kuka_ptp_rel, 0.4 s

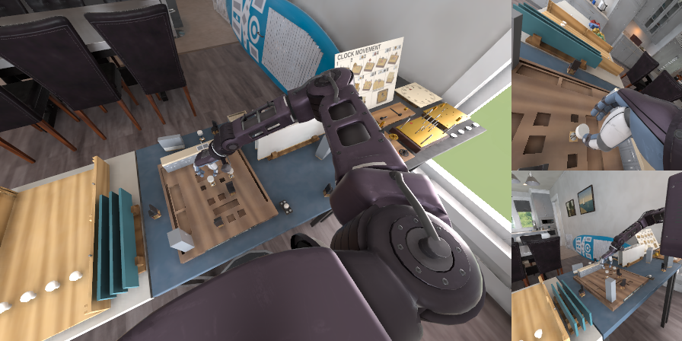R joints 87 34 -118 101 73 -23 17, 472 -9 103, -3 5 -100, 48 88 3, 31, tips 13 17 104, 20 61 106, 5 61 105, -8 34 55, -18 33 49. Torso joints 682. Base. Head -25 58. Camera 114 -31 629, 48 -22 -85, -42 -91 0

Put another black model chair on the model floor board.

PTP_REL {A1 -0.28, A2 -0.60, A3 -1.04, A4 -0.86, A5 -0.50, A6 1.20, A7 0.38}
GRIP(31.8)
SET_little({little_x 0.8, little_y 0.0, little_z 0.9})
SET_torso({t1 31.1})
